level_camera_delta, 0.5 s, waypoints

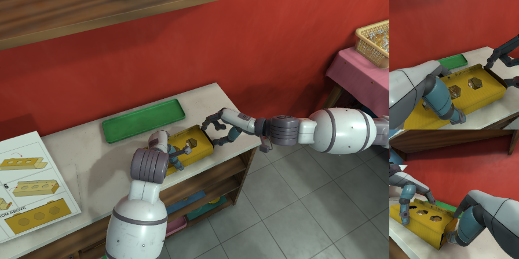R 50 716 498, -64 77 1, -58 -49 65, 27, tips 22 25 153, 22 90 155, 9 54 93. L -86 742 432, 30 94 17, 43 3 -90, 101, tips 22 0 153, 30 -127 154, 6 -116 154. Base. Camera 782, -1 81 59, 100 1 0

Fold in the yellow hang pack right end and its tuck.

R500512505499480499499t500501501i500499500m500500499 L500503500500500500485t498476501i500506502m501511500 B500500500
